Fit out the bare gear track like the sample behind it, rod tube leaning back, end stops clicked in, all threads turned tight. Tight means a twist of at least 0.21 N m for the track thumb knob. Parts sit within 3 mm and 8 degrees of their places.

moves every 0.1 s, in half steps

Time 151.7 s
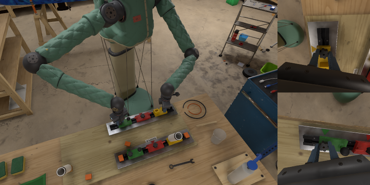C550 R466768403500600500577500564028e357657436 L544767430500600500508500400028e606727540

R500500503499544499500 L500498503500542500500
R500500503500586500500 L500498503500584500500
R501500501500610500500 L501498504500606500500
R500500503500616500500 L500498503500610500500
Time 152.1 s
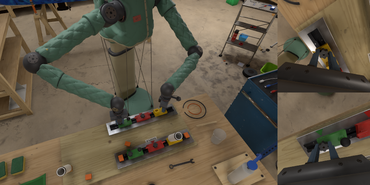C550 R466768403500600500600500509028e357657436 L544767430500600500452500412028e611720538

R500500503499614499500e509508494 L500498503500608500500
R500500503499614499500 L500498503500608500500
R500500503500614500500 L501498504499610499500
R500500503500616500500 L500498503499610499500
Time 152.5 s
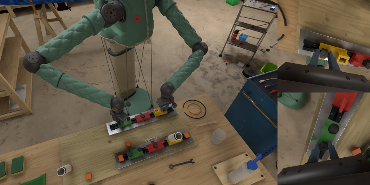C550 R466768403500600500576500435028e357657436 L544768430500600499404500471028e617710534

R500500503500614500500 L500498503500608500500
R500500503497616500500 L500498503501612499500
R500500503497614500500 L500498503500610500500
R500500503499614499500 L500498503500608500500
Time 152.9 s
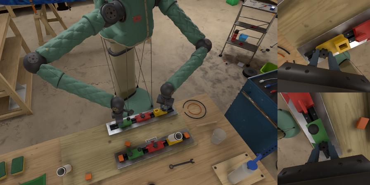C550 R466768403500600500504500400028e357657437 L544768430500600500412500547028e621700531

R500500503500616500500 L500498503500610500500
R500500503500614500500 L500498503500608500500
R500500503500616500500 L500498503500610500500
R500500503499616499500e509508494 L501498504500610500500e496474482
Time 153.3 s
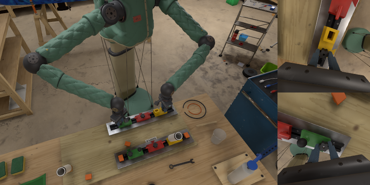C550 R466768403500600501430500429028e357658437 L544768430500600500470500595028e623691528

R500500503497616500500 L500498503499612499500
R500500503499614501500 L501500504500608500500
R500500503500618500500 L500498503501612499500
R500500503500616500500 L501498504501610499500
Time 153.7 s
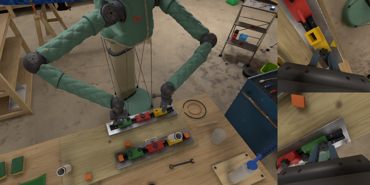C550 R466768403500600500400500503028e357658437 L544768430500600500546500589028e624684525

R500500503499616499500 L500500503500610500500
R501500504499614501500 L501500504500608500500
R501500504499616501500 L501498504500612500500
R501500504500616500500 L501500504501612499500
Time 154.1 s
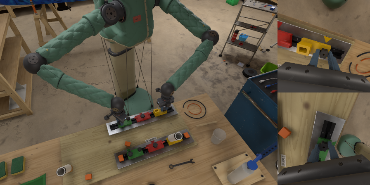C550 R466768403499600500433500574028e357658437 L544768430500600499595501531028e624678523

R500500503499614499500 L500500503501610499500
R500500503499606499500 L500500503499600499500
R500500503500572500500 L500498503499568499500
R501500504500530500500
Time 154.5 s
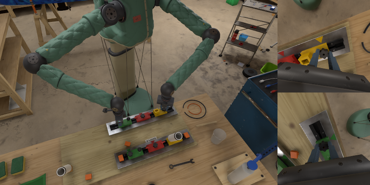C550 R466768403500600500487500599028e357658437 L544768430500600499596500474028e624673521

hold
L501500504500500500500
hold
hold
R500500503500498500510 L500498503500500500510
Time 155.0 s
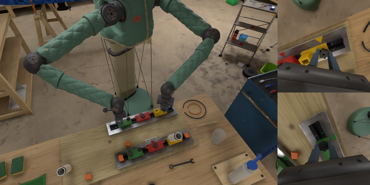C550 R466768403500600500488500599028e357658437 L544768430500600499596500473028e624673521

hold
hold
L500498503
R501498504500492500500 L500496503500492500500
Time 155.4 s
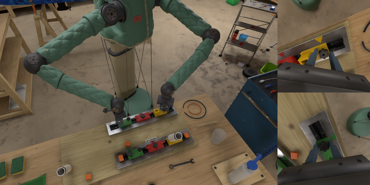C550 R466769403500600500487500599038e357659437 L544768430500600499596500473038e624673521

R500496506500456500500 L499496504500452500500
R500496506500414500500e511504492 L499496504500410500500
R500496503500392500500 L500498503500388500500
R501494501500388500500 L501496501500384500500e489542506
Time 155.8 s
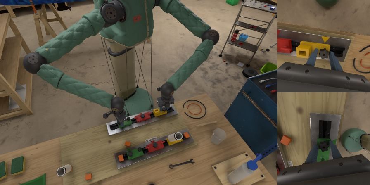C550 R466768403500600500434500575038e357658437 L544768430500600500594500534038e624676522

R500498503500388500500 L500498503500384500500
R500496503500384500500 L499498504499382501500
R500496503500384500500 L500496503497382500500
R500496503500388500500 L501496504500384500500
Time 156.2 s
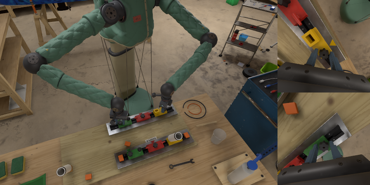C550 R466768403500600500400500503038e357658437 L544768430500600499537500593038e624684525

R500496503500388500500 L500498503500384500500
R500496503500388500500 L500498503500384500500
R500496503500388500500 L500498503500384500500
R500496503500386500500 L501496504500382500500
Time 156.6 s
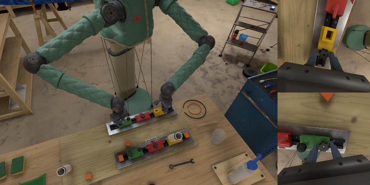C550 R466768403500600500428500430038e357658437 L544768430500600500456500590038e623691527

R500496503500386500500 L500498503497382500500
R500498503500388500500 L499498504499384499500e479550510
R500498503500386500500 L500498503500382500500
R500496503500384500500 L500498503500382500500
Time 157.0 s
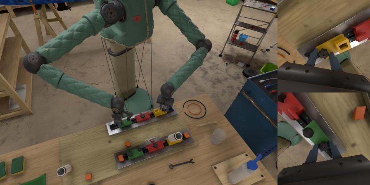C550 R466768403500600500500500400038e357658437 L544768430500600500404500529038e621700531

R500496503500386500500 L500496503500382500500
R500496503500386500500 L497496503499382499500
R500496503500386500500 L499498504499382499500
R500496503500386500500 L500498503499382499500
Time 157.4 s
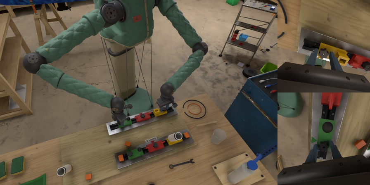C550 R466768403500600500573500431038e357657437 L544768430500600500415500448038e617709534

R500498503500386500500 L500498503499382501500e463558511
R500498503500386500500e511506492 L500496503499384501500
R501496501500384500500 L500498503500382500500
R501494501500386500500 L501496501500382500500
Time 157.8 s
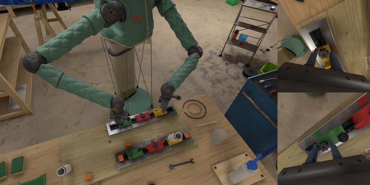C550 R466768403500600500600500505038e357657436 L544768430500600500481500402038e611720538

R500498503499386501500 L500500503500382500500
R500496503499386501500 L499498504500390500500
R500496503500384500500 L497496503500426500500
R500496503501392501500 L500496503
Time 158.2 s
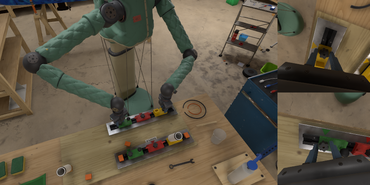C550 R466768403500600500573500568038e357657436 L543768430499600500541500409038e604730541

R500496503500430500500
R501496504500472500500
hold
R500498503
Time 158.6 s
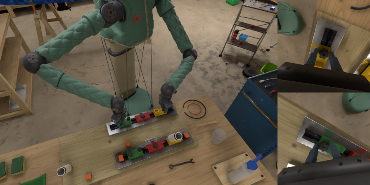C550 R466768403500600500548500588038e357657436 L544768430500600500542500409038e604730541

R500498503500500500462 L500496503499500499462
hold
R500496503 L500498503500500500500
L500498503
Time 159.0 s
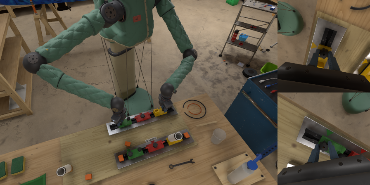C550 R466768403500600500548500588028e357657436 L544768430500600500542500409028e604730541

hold
hold
R500496503499508501500 L500498503500508500500
R500496503499546501500 L500498503500546500500
R500496503500586500500 L500498503500588500500e523462478
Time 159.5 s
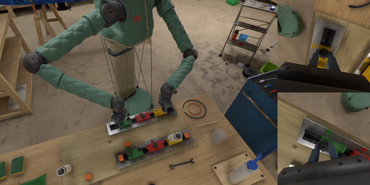C550 R466768403499600500558500581028e358657436 L544768430500600500531500405027e605728540

R500496503499610499500 L500498503500612500500
R500496503499612499500 L500498503500616500500
R500496503499612499500 L500498503499616499500
R500496503500614500500 L500498503499618499500
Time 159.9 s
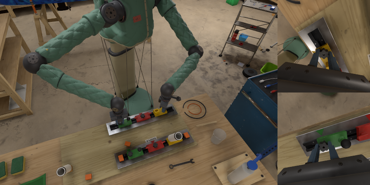C550 R466768403500600500596500526028e357657436 L544768430500600500463500407027e613718537

R500496503500616500500 L500498503500618500500
R500498503500614500500 L501498504500618500500
R500498503499616499500 L501498504500620500500
R500498503499616499500e510504493 L500498503499618499500
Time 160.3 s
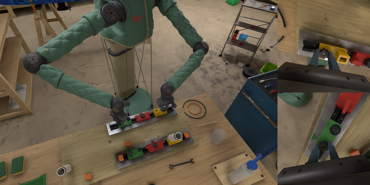C550 R466769403500600500580500439028e357658437 L544768430500600500403500476027e619706533

R500496503500614500500 L500498503500616500500e504460476
R500496503500614500500 L500498503500618500500
R500498503499614501500 L500498503500618500500
R500498503497614500500 L500498503499616499500
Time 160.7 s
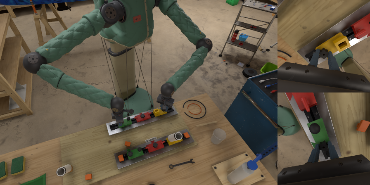C550 R466769403500600500512500401028e357657436 L544768430500600500416500555027e622697530

R500496503499614499500 L500498503499616499500
R501496501499612499500 L500498503500616500500
R501496501500614500500 L500498503501616499500
R501498501500616500500 L500498503500618500500
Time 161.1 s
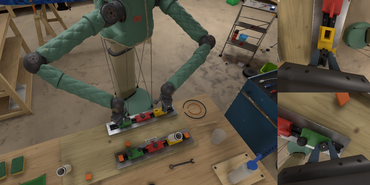C550 R466769403500600500445500417028e357658436 L544768430500600500473500596027e623688527

R501498501499616499500 L500498503500618500500
R500496503497612500500 L500498503500616500500
R500496503499612501500 L500498503499618499500
R501496501500614500500 L500498503500618500500
